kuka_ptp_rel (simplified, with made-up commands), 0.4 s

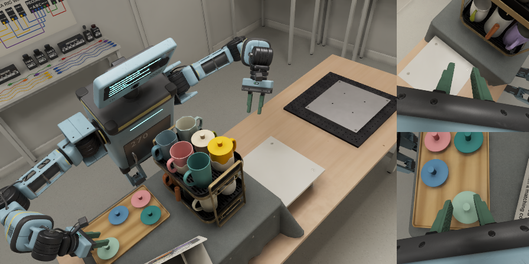R joints 103 84 -74 100 -55 94 -81, 391 -411 304, -11 56 -82, 98 18 -1, 40. L joints 143 70 -97 101 -57 80 -29, 477 309 453, 24 -52 -82, -91 -42 0, 31. Torso joints 449. Base. Camera 1081 -349 1237, -61 38 -69, 65 74 -16

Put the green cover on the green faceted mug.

R: PTP_REL {A1 -2.15, A2 0.11, A3 -0.98, A4 0.09, A5 -0.80, A6 -2.46, A7 -1.79}
